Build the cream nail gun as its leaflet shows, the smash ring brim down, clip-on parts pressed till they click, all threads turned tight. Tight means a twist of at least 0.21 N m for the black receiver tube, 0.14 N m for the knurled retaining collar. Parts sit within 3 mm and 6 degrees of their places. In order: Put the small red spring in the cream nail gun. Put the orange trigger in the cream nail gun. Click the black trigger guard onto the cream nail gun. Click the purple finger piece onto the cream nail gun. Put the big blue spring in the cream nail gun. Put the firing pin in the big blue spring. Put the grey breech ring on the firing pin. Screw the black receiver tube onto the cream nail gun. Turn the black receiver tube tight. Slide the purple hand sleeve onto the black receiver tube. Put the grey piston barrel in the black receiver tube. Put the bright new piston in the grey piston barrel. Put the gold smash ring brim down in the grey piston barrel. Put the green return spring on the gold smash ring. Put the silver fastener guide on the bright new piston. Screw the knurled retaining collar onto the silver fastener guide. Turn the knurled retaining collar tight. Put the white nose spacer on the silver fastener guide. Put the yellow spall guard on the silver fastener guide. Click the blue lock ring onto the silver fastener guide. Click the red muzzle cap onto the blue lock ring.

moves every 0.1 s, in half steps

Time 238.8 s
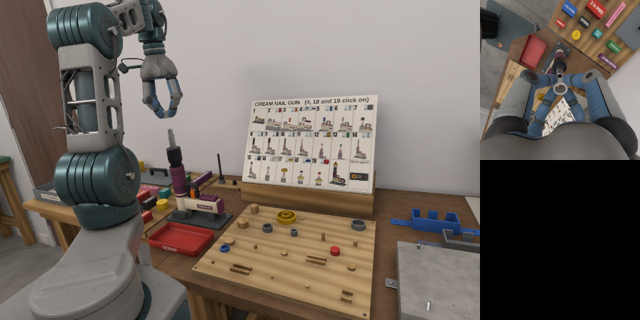C519 R439531459500600500562500579021t500481657i520500657m500521657r480500657e430484390

hold
hold
R502514499
R502528499
R502534499
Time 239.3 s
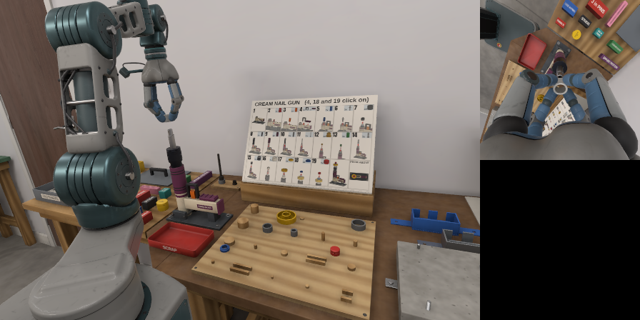C519 R440535459500600500562500579021t500481657i520500657m500521657r480500657e430484389

R499530498
R499526498e491500496
R500522500
R500524500
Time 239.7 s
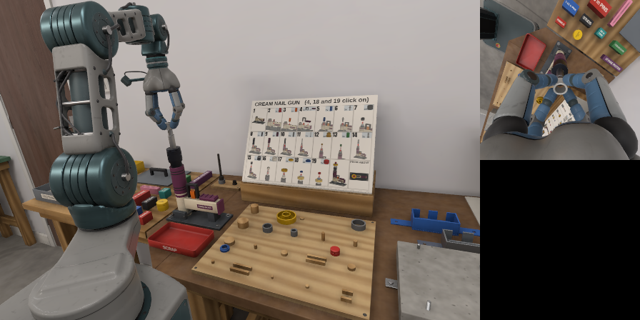C519 R439540459500600500562500579021t500481657i520500657m500521657r480500657e428484388

R502528499
R500538500
R498548499t500508497i489501495r512501495
R499544498i489501495r512501495
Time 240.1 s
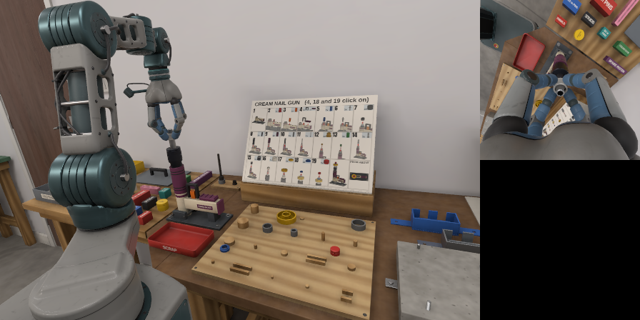C519 R439549459500600500562500579021t500481658i520500657m500521657r480500657e428484387

R500534500i488501495r512501495
R500526500i489501494r512501494
R500520500i488501494r512501494
R502510499i488501494r512501494
